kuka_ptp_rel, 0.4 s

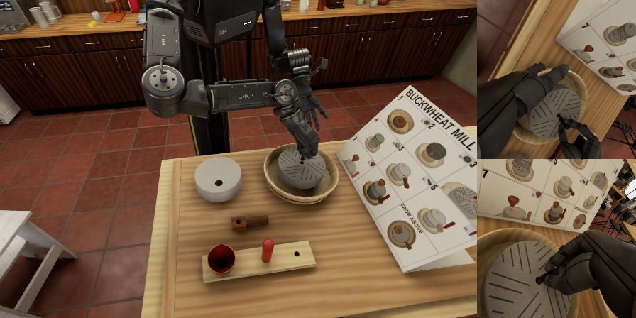R joints 60 43 -83 105 31 -64 66, 536 -127 128, 0 1 -100, 99 13 0, 4, tips 12 30 104, 20 45 105, 5 48 105, -9 35 48, -18 34 43. L joints 12 7 -38 116 5 -75 167, 495 -37 186, 69 -70 -15, -11 -31 94, 41, tips 58 -74 73, 29 -123 78, 4 -131 83, -19 -124 79, -41 -103 70. Torso joints 834. Base. Camera 752 -616 633, -49 48 -73, 71 70 -2

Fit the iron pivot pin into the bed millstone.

R: PTP_REL {A1 -0.04, A2 -0.23, A3 -1.59, A4 -0.79, A5 -1.36, A6 1.31, A7 1.25}
R: GRIP(0.0)
L: PTP_REL {A1 -0.04, A2 0.02, A3 -0.01, A4 -0.07, A5 -0.01, A6 0.11, A7 0.00}
L: GRIP(40.6)
